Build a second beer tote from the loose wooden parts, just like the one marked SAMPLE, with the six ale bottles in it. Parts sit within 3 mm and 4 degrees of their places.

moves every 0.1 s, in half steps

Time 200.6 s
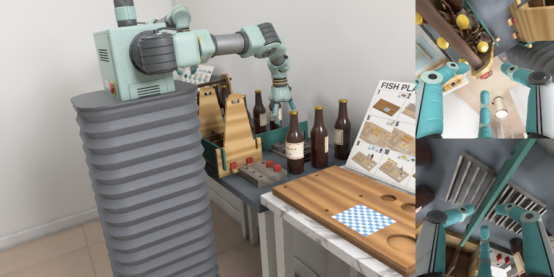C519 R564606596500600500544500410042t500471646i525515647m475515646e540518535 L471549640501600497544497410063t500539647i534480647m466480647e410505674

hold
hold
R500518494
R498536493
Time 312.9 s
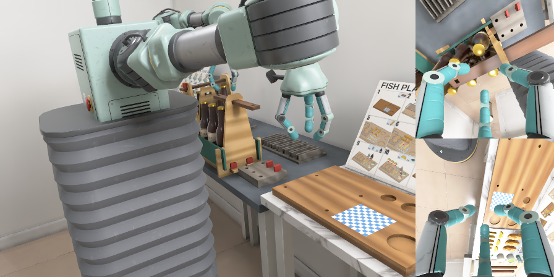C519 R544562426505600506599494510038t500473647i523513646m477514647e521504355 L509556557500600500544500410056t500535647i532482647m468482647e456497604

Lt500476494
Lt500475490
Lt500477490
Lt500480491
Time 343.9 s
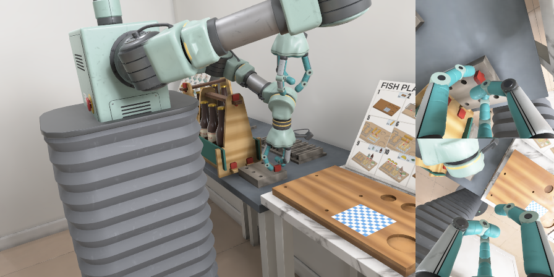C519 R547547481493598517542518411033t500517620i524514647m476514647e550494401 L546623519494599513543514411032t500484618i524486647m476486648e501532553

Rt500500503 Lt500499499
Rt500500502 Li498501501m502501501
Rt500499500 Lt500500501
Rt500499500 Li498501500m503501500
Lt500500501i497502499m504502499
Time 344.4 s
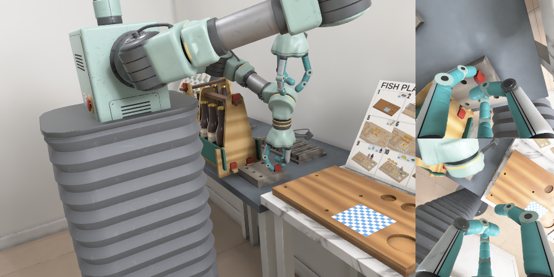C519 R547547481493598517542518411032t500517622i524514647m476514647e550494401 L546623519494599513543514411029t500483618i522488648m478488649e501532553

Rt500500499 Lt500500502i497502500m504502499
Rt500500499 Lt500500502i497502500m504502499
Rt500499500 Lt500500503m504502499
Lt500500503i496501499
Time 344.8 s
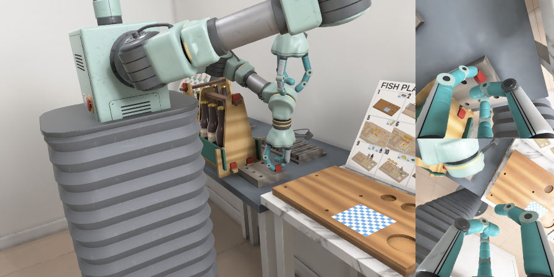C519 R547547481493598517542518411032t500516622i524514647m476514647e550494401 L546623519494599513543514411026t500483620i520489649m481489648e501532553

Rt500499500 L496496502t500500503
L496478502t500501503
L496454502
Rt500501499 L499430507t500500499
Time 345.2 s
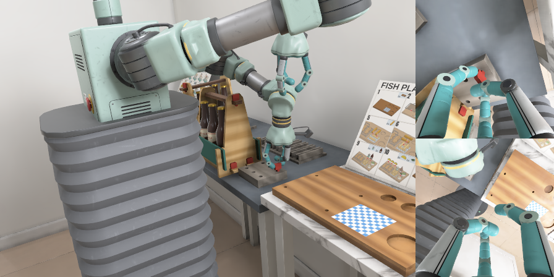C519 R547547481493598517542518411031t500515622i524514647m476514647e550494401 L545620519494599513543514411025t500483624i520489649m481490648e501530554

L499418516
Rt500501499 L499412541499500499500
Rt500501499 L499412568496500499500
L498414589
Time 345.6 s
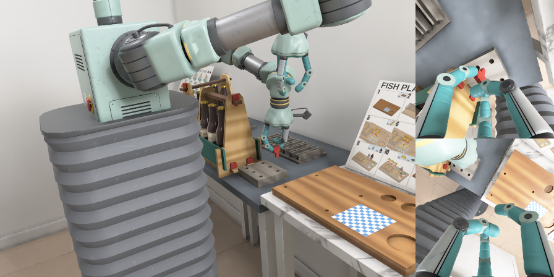C519 R547547481493598517542518411032t500516621i524514647m476514647e550494401 L546607524495599512543514411025t500483623i520489649m481490648e499519561

Rt500501499 L492418598496500499500
L487418601496500499500
L481420598496500499500
Rt500500501 L472420595496500499500
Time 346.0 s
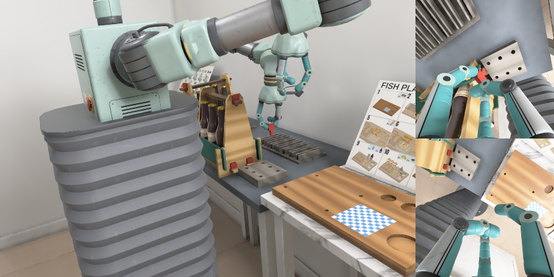C519 R547547481493598517542518411033t500518619i524514647m476514647e550494401 L545590544496599509543510410025t500483622i520489649m481490648e491508575

L465420594
Rt500500502 L457420591496500499500
Rt500499502 L450422590496500499500
Rt500500501 L440424586496500499500
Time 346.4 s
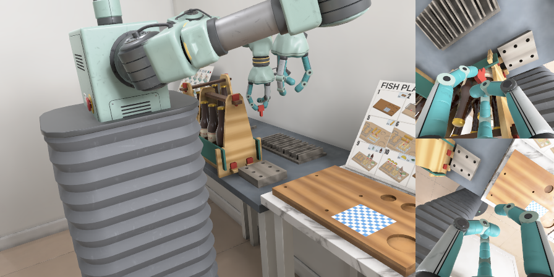C519 R547547481493598517542518411032t500517622i524514647m476514647e550494401 L538576560497600507543507410025t500483622i520489649m481490648e479498588

Rt500499500 L432426582496498499500
L425430578
L421432574497500500500
Rt500500499 L415434571497500500500
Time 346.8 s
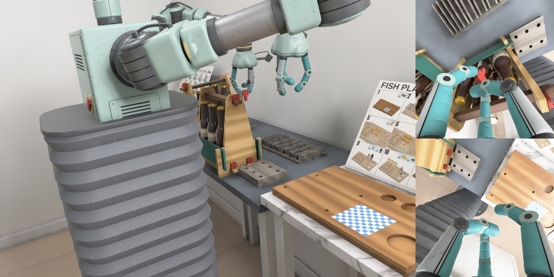C519 R547547481493598517542518411032t500516622i524514647m476514647e550494401 L526564575498600504544505410025t500483623i520489649m481490648e462490598

L411438567496500499500
Rt500501499 L407440566496500499500
Rt500499500 L404444563496500499500
L401446563496500499500
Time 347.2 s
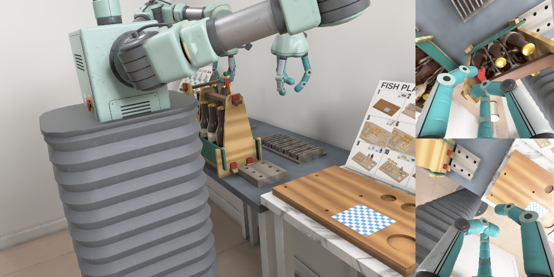C519 R547547481493598517542518411032t500517621i524514647m476514647e550494401 L509553588500600502544502410025t500483622i520489649m481490648e442486606

L399452562
L404470557497500500500
Rt500500499 L411494550497500500500
L438520530497500500500
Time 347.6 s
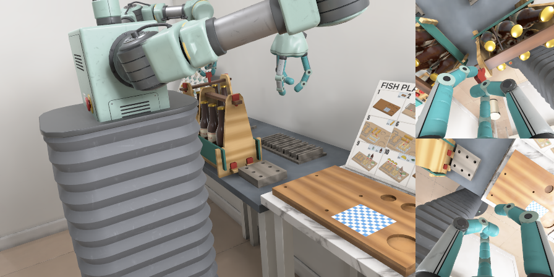C519 R546547481493598517542518411031t500516621i524514647m476514647e550494401 L492547598501600499544499410025t500483623i520489649m481490648e422487610

Rt500501499 L472538506
Rt500501499 L496536493
Rt500501499 L503520491
Rt500501499
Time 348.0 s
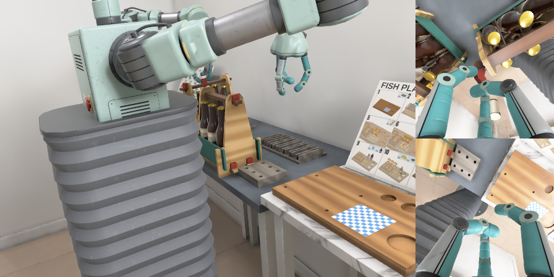C519 R547547481493598517542518411032t500517619i524514647m476514647e550494401 L489553600500600498544498410025t500483622i520489649m481490648e418491611

Rt500501499
hold
Rt500500501
hold
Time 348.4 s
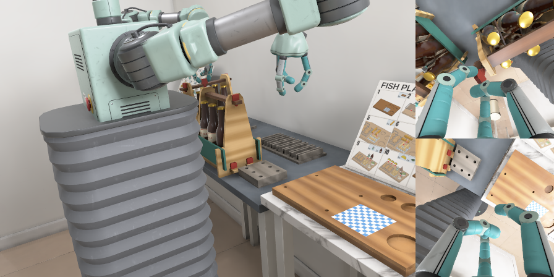C519 R546547481493598517543518411033t500518619i524514647m476514647e550494401 L489553599501600499544498410025t500483622i520489649m481490648e418491611

Rt500500502 L500498497
Rt500500502 L501498496
Rt500500503
Rt500500501
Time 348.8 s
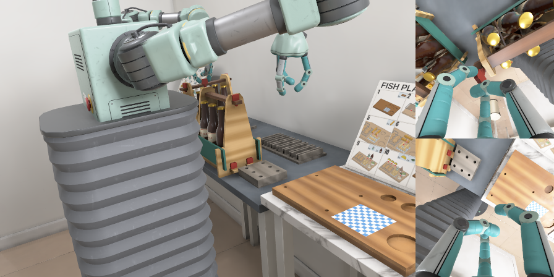C519 R547547481493598517542518411032t500517622i524514647m476514647e550494401 L489553599500600499544498410025t500483622i520489649m481490648e419491611

Rt500499500
Rt500499500
Rt500499500
Rt500500499 L497500497499500499500
L498508496494500494500
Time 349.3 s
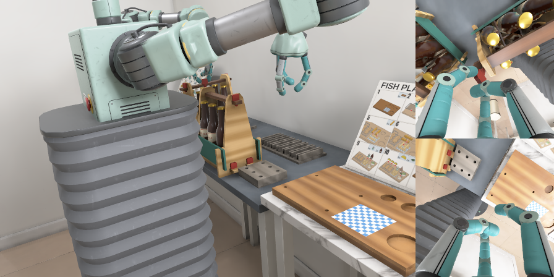C519 R546547481493598517543518411032t500516621i524514647m476514647e550494401 L489554599501600498544498410025t500483623i520489649m481490648e419491611

L498514496493498493500
Rt500499500 L497516497494498494500
L497516497497500497500
L498514496501500501500
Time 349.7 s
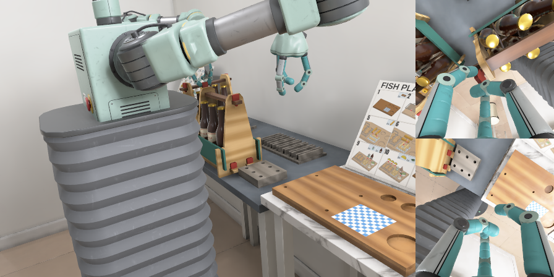C519 R546547481493598517542518411031t500516621i524514647m476514647e550494401 L489557599504600495544493410025t500483622i520489649m481490648e416494612

L500512494506500503500
Rt500500499
hold
Rt500501499
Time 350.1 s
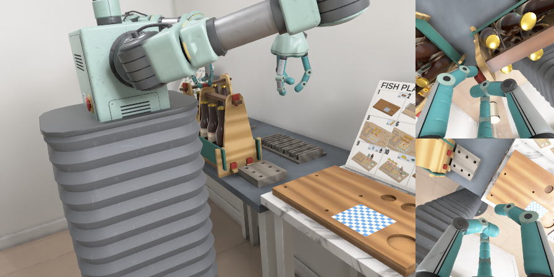C519 R547547481493598517542518411031t500516620i524514647m476514647e550494401 L489559598503600497544496410025t500483622i520489649m481490648e418494612

Rt500501499
Rt500501499
Rt500501499 Li502499500m498499500
Rt500501499 Lt500501500
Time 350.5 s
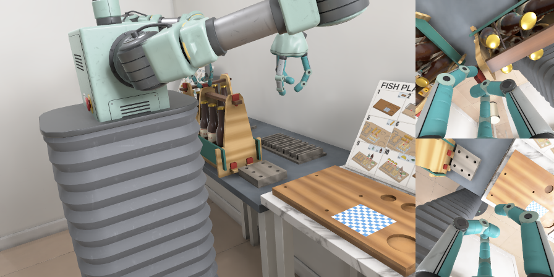C519 R546547481493598517543518411032t500517619i524514647m476514647e550494401 L489558599503600497544496410026t500483622i521489649m480490648e418494612

hold
Rt500500501 Li502499500m498499500
Lt500499499i502499500m498498500
Rt500500502 Li502498500
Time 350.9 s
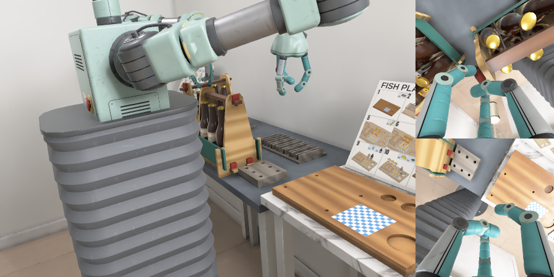C519 R547547481493598517542518411032t500517620i524514647m476514647e550494401 L489558599503600497544496410029t500483622i523488649m478488648e418494612

Rt500500502 Lm498498499
Rt500500502 Lt500501500i502498499
Lt500502501
Rt500499500 Lm498499499
Rt500499500 Lt500501499
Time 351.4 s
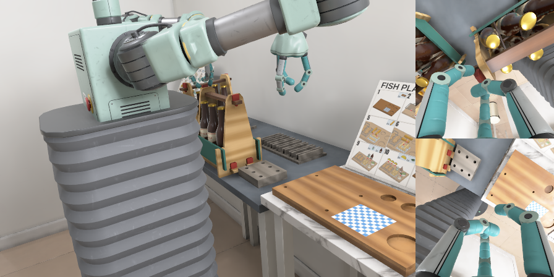C519 R546547481493598517542518411032t500517622i524514647m476514647e550494401 L489558599503600497544496410032t500485622i525486648m476486647e418494612

Lt500500499i500500499
Rt500500499 Lt500499499
Lt500499498
L493498499t500499498
Rt500501499 L482500505
Rt500499500 L470502505t500499499
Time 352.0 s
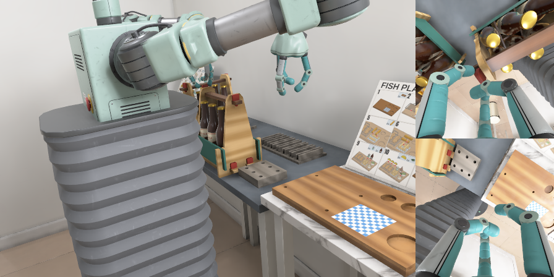C519 R547547481493598517542518411032t500517621i524514647m476514647e550494401 L488559599503600497544496410033t500483619i525486647m475486646e417495612

L467502494t500499500
L471504484
L485504481
Rt500500499 L497508483t500501500
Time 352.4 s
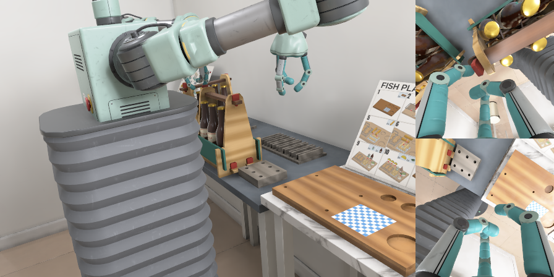C519 R546547481493598517543518411031t500516621i524514647m476514647e550494401 L483560598503600497544496410034t500483619i525486647m475486646e412496613

L501514487
Rt500501499 L501516493
Rt500501499 L500510497t500500499
Rt500501499
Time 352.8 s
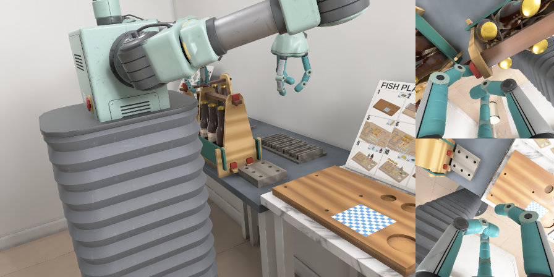C519 R547547481493598517542518411032t500516620i524514647m476514647e550494401 L484563596503600497544496410033t500483619i525486647m475486646e413497613

Rt500501499
Rt500501499 Lt500500499
hold
Rt500500501 Lt500500501
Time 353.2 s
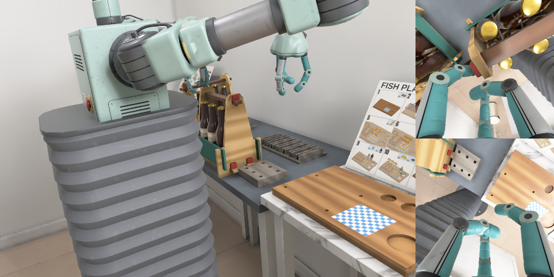C519 R546547481493598517543518411033t500518618i524514647m476514647e550494401 L484563596503600497544496410034t500483617i525486647m475486646e413497613

L499490499
Rt500500502 L494466503
Rt500500502 L490442513t500500502
Rt500500502 L481430534t500500502
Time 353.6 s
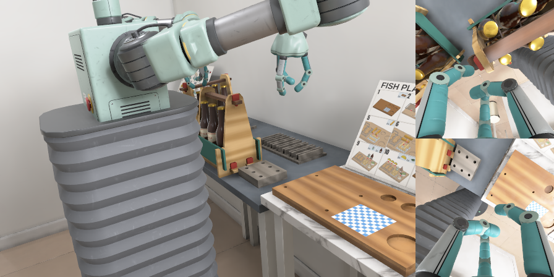C519 R547547481493598517542518411033t500517620i524514647m476514647e550494401 L483558598503600497544496410034t500483619i525486647m475486646e412496613

L467438557
Rt500500499 L454462583t500500499e460496495
Rt500499500 L447484599t500500499e456510497
Rt500499500 L444500607e462524499
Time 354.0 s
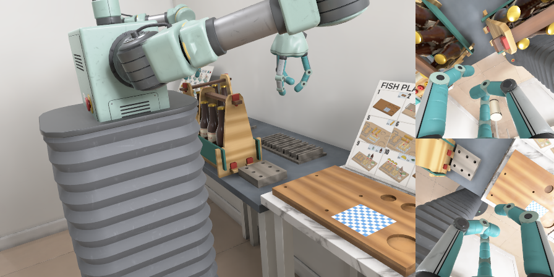C519 R546547481493598517543518411032t500517621i524514647m476514647e550494401 L476550611503600497544496410034t500483620i525486647m475486646e404496612

Rt500500499 L446504603t500500499e469528501
L454504586
Rt500501500 L466502562
Rt500500499 L481500532t500500501
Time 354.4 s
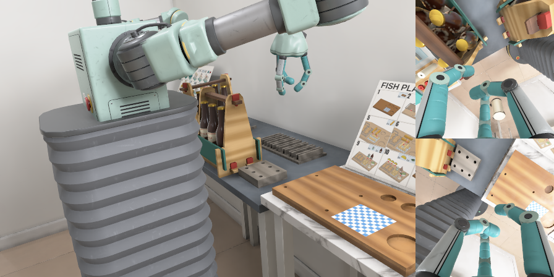C519 R546547481493598516542518411032t500517620i524514647m476514647e550494401 L468552629503600497544496410034t500483619i525486647m475486646e398500612

Rt500499500
Rt500498501 Lt500500502
Rt500499501 Lt500500501
Rt500499500 Lt500500499
Rt500500499 L497496497t500501500
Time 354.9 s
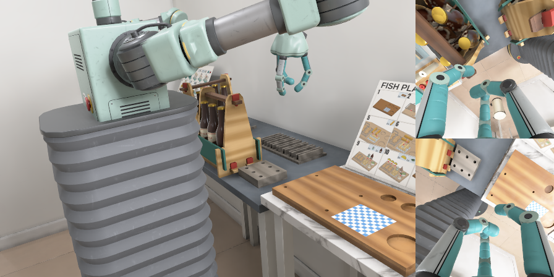C519 R546547481493598517542518411031t500516620i524514647m476514647e550494401 L467552630503600497544496410034t500483620i525486647m475486646e398500612

Lt500500499
Rt500501499 Lt500500499
Rt500501499
Rt500501499
Rt500501499 Lt500500501
hold
Lt500500502
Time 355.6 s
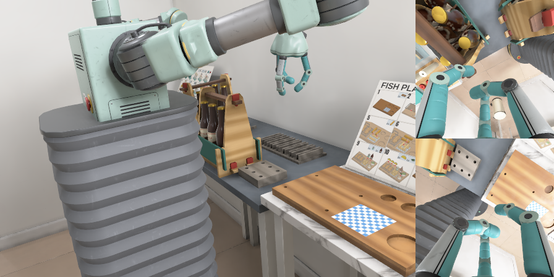C519 R546547481493598517543518411032t500517619i524514647m476514647e550494401 L467552630503600497544496410034t500483620i525486647m475486646e398500612

Rt500500501 Lt500500501
Rt500500502 Lt500500499
Rt500500502 Lt500501500
Rt500500503 Lt500500499
Lt500500499
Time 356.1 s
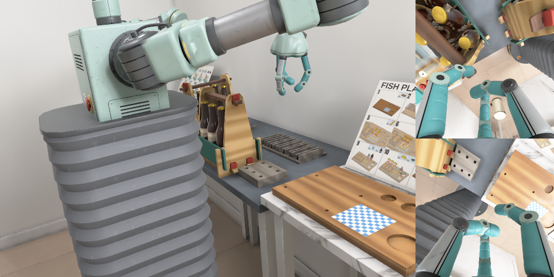C519 R546547481493598517543518411033t500517622i524514647m476514647e550494401 L467552630503600497544496410033t500483620i525486647m475486646e398500612

hold
Rt500499500
hold
Rt500499500 Lt500500501
Rt500500499
Lt500500502
hold
Rt500499500 Lt500500499
Lt500501500
hold
Lt500500499
hold
Rt500500499 Lt500499498
Lt500499500
Rt500501499
Rt500501499 Lt500500501
Rt500501499 Lt500500502
Rt500501499
Rt500501499
Lt500501500
Rt500500501 Lt500501500
hold
Rt500500502 Lt500500499
Rt500500502
Rt500500503
Rt500500501 Lt500499499
Rt500499500
Rt500498501 Lt500501500
Rt500498501
Rt500499500
Rt500500499
Rt500501499 Lt500500499
Rt500501498
Lt500499499
Rt500499500 Lt500499498
hold
Rt500499500
hold
Lt500500501
Rt500500499
Rt500501499 Lt500500502
Rt500501499 Lt500500502
Rt500501499 Lt500500502
Rt500501499 Lt500500503
Rt500501499 Lt500500502
Rt500501499 Lt500500499
Lt500501500
Lt500500499
Rt500500501 Lt500500499
Rt500500502
hold
Rt500499503 Lt500501500
hold
hold
Rt500500499 Lt500500499
Rt500500499
hold
Rt500500499 Lt500499499
Lt500499498
Lt500499499
Rt500499500
Lt500500501
Lt500500502
hold
Rt500500499 Lt500500502
Lt500500502
Lt500501503
Rt500501499 Lt500500502
Rt500501499 Lt500500499
Rt500501498 Lt500501500
Rt500501499 Lt500501500
Lt500500499
Rt500500501
Rt500500502
Lt500500499
Rt500500503 Lt500501500
hold
hold
Rt500499500
Lt500500499
hold
Rt500500499
Rt500501499 Lt500499499
hold
Rt500499500 Lt500499498
Rt500498501 Lt500499499
hold
Rt500499500 Lt500500501
Rt500500499 Lt500500501
Lt500500502
Rt500501499 Lt500500502
Rt500501499 Lt500500503
Rt500501499 Lt500501503
Rt500501499
Rt500501499 Lt500501500
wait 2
Rt500500501 Lt500500499
hold
Rt500500502 Lt500501500
Rt500500503
Rt500500502 Lt500501500
Rt500500499
Rt500499500 Lt500500499
Rt500499500
Rt500500499 Lt500499499
Lt500499498
hold
Rt500499500
Lt500499499
hold
Lt500499500
Rt500500499 Lt500500501
hold
Rt500501499 Lt500500502
Rt500501499 Lt500500502
Rt500501499 Lt500500503
Lt500500501
Lt500501500
Rt500500501 Lt500501500
Lt500501500
Rt500500502 Lt500500499
Rt500500503
Lt500499499
Lt500499499
Rt500499500 Lt500501500
Rt500499500
hold
Rt500500499
Lt500500499
hold
Rt500499500
Lt500499499
Lt500499498
hold
Rt500500499
hold
Lt500500501
done
